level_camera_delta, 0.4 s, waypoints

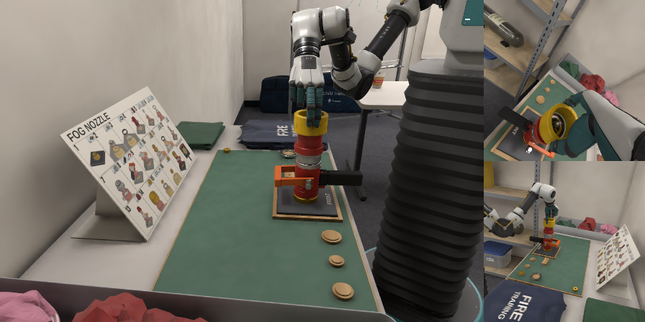R 164 233 765, 0 100 0, -11 0 -99, 72, tips 15 7 125, 23 94 127, 6 93 125, -10 43 56, -22 42 51. Base. Camera 490, -1 42 91, 100 2 0

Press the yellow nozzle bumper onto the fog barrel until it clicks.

R500509499500500500485t504555483i498478501m500466493r500500500l500500500 B500500500
